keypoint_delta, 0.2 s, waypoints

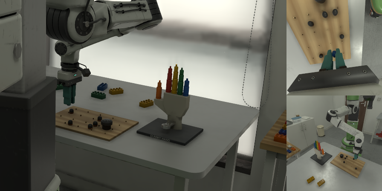R -251 561 1698, 0 100 1, -46 1 -89, 14. Base. Camera 651, 2 29 96, 100 -6 0

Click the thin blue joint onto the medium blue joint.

R549470497494501486508501510 B500500500
